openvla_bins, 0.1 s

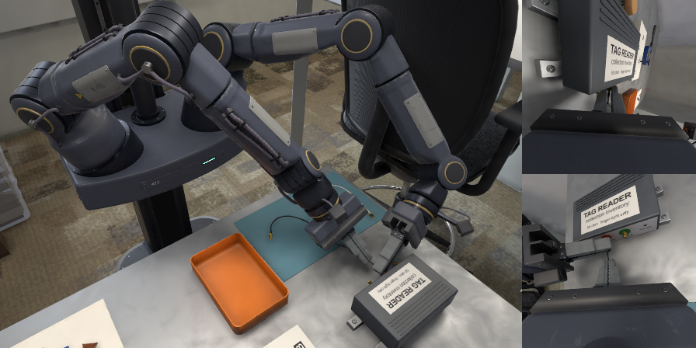R 202 162 749, 62 75 23, -75 65 -12, 1. L 230 179 725, -58 81 -12, -45 -43 -78, 7. Base. Camera 662, -2 -75 -66

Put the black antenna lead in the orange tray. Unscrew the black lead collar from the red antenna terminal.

128 128 128 128 128 128 0 128 128 128 128 128 128 52 128 128 128
